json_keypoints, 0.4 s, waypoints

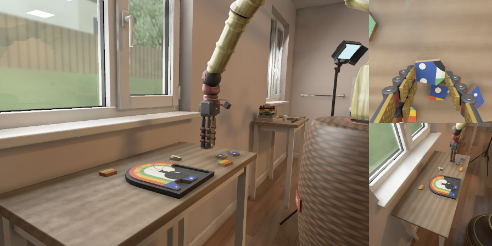R 502 -473 68, 0 -1 -100, -29 -96 1, 49. Camera 296 576 289, 29 -95 -13, -96 -30 2
{"arm": {"points": [501.3, -471.9, 187.9, 511.7, -439.7, 67.8, 491.6, -505.7, 68.1]}}

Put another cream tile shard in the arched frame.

{"arm": {"points": [496.1, -357.4, 196.8, 485.9, -327.9, 76.7, 505.9, -387.9, 76.9]}}
